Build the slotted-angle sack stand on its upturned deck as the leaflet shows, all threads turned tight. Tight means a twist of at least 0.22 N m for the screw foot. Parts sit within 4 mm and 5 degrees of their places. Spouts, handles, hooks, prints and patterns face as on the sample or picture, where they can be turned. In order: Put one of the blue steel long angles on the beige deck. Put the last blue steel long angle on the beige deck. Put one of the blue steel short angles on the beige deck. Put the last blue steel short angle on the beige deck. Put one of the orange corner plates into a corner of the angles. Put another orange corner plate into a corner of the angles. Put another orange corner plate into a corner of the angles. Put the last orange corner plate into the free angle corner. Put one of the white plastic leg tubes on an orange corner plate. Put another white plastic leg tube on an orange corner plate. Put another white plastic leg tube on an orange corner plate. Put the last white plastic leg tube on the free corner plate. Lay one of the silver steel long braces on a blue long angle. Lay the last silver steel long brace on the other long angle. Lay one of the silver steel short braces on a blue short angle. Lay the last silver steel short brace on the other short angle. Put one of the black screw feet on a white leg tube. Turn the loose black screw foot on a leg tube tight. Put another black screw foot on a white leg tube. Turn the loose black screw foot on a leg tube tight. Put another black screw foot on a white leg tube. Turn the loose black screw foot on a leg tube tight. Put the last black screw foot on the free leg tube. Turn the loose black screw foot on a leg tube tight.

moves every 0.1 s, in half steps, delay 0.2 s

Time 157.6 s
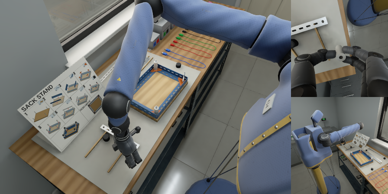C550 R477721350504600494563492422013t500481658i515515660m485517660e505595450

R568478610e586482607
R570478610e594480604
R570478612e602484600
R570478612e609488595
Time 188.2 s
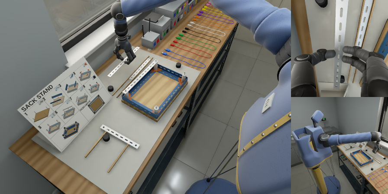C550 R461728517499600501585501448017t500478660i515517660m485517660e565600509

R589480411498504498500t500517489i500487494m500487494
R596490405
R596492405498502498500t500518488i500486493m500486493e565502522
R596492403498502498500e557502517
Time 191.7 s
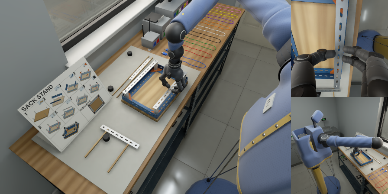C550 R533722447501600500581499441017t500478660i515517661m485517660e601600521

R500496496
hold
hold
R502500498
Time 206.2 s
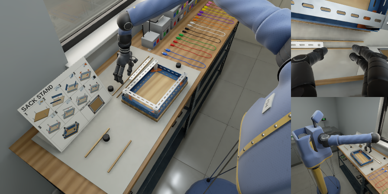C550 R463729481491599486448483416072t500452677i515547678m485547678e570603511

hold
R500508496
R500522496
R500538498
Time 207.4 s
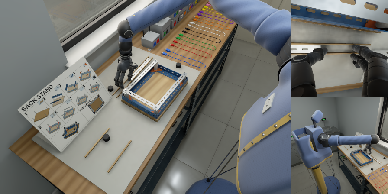C550 R462740480491599486448483416072t500452677i515547678m485547678e568608510

R508498506
R513498515
R519498523
R520498527
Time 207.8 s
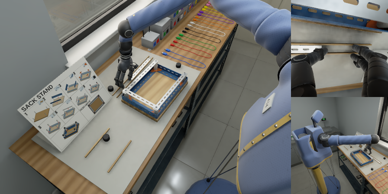C550 R463740481491599486448483416071t500453676i515547678m485547678e568608511

R520498529
R520498527t500497500
R520498527
R520496527t500496500
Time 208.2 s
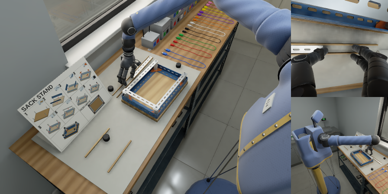C550 R467740487491599486448483416070t500454676i515547678m485547678e572608513

R520496527
R520498527
R520498527t500498501
R520498527
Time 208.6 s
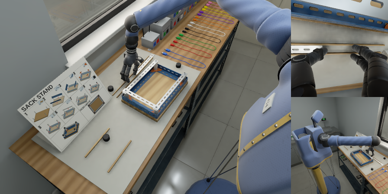C550 R471740494491599486448483416072t500452676i515547678m485547678e577608515

R518498527e510498503
R520498527e512496505
R520498527t500495500
R520498529
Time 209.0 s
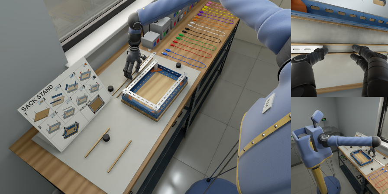C550 R475740501491599486448483416070t500454677i515547678m485547678e581608516

R520498527t500496500
R520498527
R520498527
R520498527
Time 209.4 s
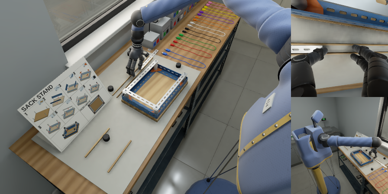C550 R479740507491599486448483416072t500452676i515547678m485547678e586607517

R520498527
R520498527
R517498523
R513498517t500496500
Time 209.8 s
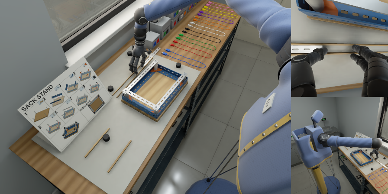C550 R484740514491599486448483416072t500452676i515547678m485547678e590607519

R508498506t500496501e498500500
Re494498500
hold
R500498498
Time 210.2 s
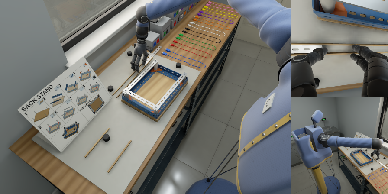C550 R486740517491599486448483416072t500452677i515547678m485547678e592607519

R500496498t500502495i500496494m500496494
R502486498t500508489i500488482m500488482
R502472500500498502500t500512483i500488483m500489483
R506460506502486502500t500512486i500490489m500490489
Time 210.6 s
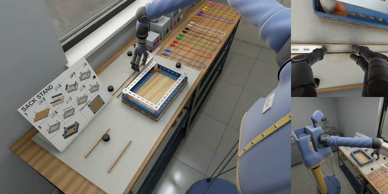C550 R486740518492599486448483416068t500453674i515543674m485543674e592607519

R513460517506474502500t500508492i500490497m500490497
R524472533508458502500t500505498i500495500m500495500
R531484548510442503500t500503500i500495500m500495500e504480500
R537490556512430503500t500505500i500496500m500496500e498478498
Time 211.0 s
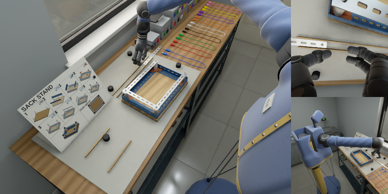C550 R488733521491599487461485409038t500468658i515528660m485528660e595603520

R539490560512424503500t500506500e500478498
R543490561512422501500t500503500i500500499m500500499e500480498
R542488563512422501500t500504499i500499499m500499499e504488500
R541490560512424501500t500499500i500499500m500499500e508508502
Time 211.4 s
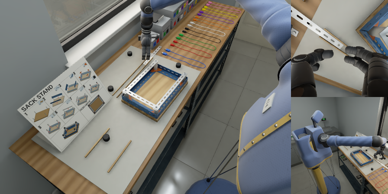C550 R496732534495599491513492401029t500473658i515524660m485524660e598598520

R539492556510428499500t500501499i500497500m500497500e514524505
R535492550508436496500t500501501i500500501m500500501e512530505
R529492544508444498500t500503500i500499500m500499500e506520502
R524500533506456498500t500501501i500501501m500501501e504520502
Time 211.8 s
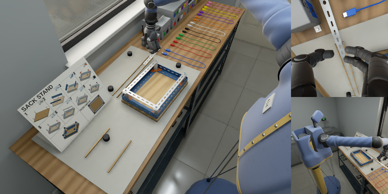C550 R505730548498600496564498423026t500474658i515523659m485523659e602598521

R519504523504466498500i500501500e500524502
R511510513504480498500t500499500e490520499
R506514504502492498500e488516499
R502508498e488514499
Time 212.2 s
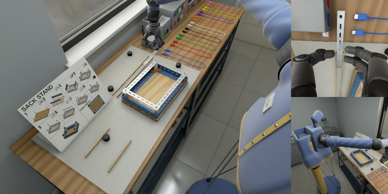C550 R509731555499600499583500445025t500476659i515523660m485523660e605602522

hold
hold
hold
hold
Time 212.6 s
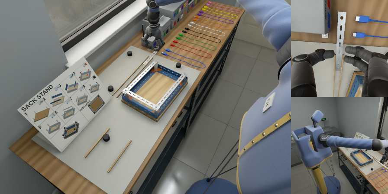C550 R509733556500600500585500448026t500475659i515524660m485523660e604604522

R502506498
R502518498
R502532498
R502540498
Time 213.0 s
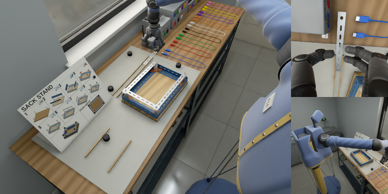C550 R510735556500600500585500448026t500475659i515524660m485523660e604604522

R502540498
R502536498
R502524498
R502514496
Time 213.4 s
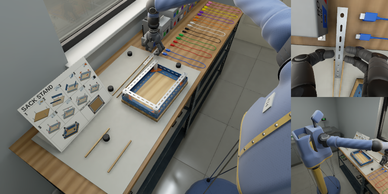C550 R510744556501600500585499448026t500475659i515524660m485523660e602608522

hold
R500498498
hold
hold
Rt500505500i500496500m500496500
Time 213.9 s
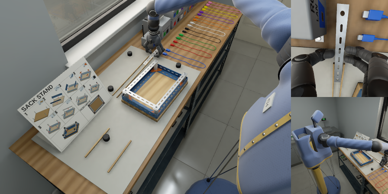C550 R510747556500600500585500448026t500475659i515524660m485524660e601610521

Ri500495500m500495500
Rt500505500i500495500m500495500
Rt500503500i500495500m500495500
Rt500498500i500501500m500495500
Rt500501499i500497499m500498499
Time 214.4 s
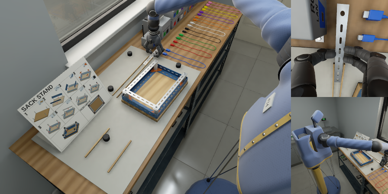C550 R510747556500600500585500448018t500479659i515520660m485520660e601610521

Rt500502498
Ri500497499m500497499
Rt500503499m500497499
Ri500496499m500496499
Rt500504498
Ri500495498m500495498
hold
Rt500506498
hold
Rt500506496i500494497m500494497
hold
Rt500507496i500493497m500493497
hold
Rt500508496i500492497
R500496498
R500484498t500509495i500491496m500492496
R500468498
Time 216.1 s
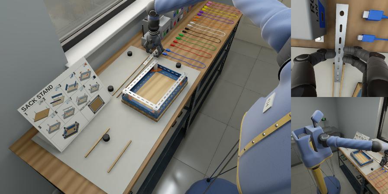C550 R510747556500600500585500448018t500479658i515519660m485519660e601610521

R500442496t500511495i500490496m500490496
R502418496
R504406492500498500500t500512493i500490495
R505404486500492500500
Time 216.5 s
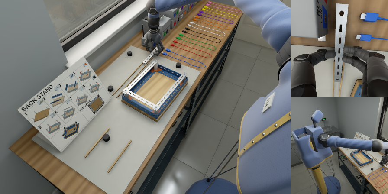C550 R510741556500600500585500448017t500479659i515518660m485519660e603608522

R510414471500482500500t500514492i500490495m500490495e520470501
R515428455500470498500e526472502
R524446431500454498500t500515491i500489494m500489494e534480502
R531466412498440498500e542488502
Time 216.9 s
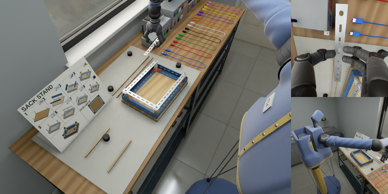C550 R511722553499600501589501454017t500479660i515518660m485518660e611600523

R536480398498430498500e542496502
R538490392498424498500t500516490i500488494m500488494e540500502
R541496388498422498500e534500500
R539496388498424500500t500517489i500487493e532500500
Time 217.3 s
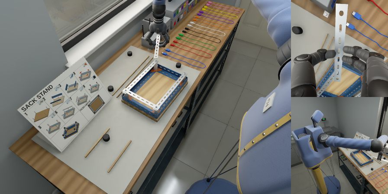C550 R517714536500600501600500495017t500479660i515518660m485518660e621597523

R536494394498428500500
R534494406498436498500t500518488m500487493
R529498420498444498500
R522498431498454498500t500519488i500485493m500486493
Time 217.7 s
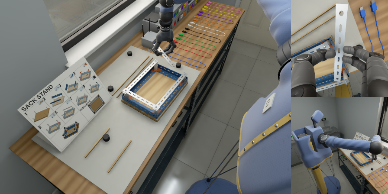C550 R525713513499600501587500550017t500479660i515518660m485518660e629596523

R517502447498466500500
R514508461498474500500t500520487i500485492
R509514479498486500500t500520486i500484491m500485492
R503514490498496500500e496500500
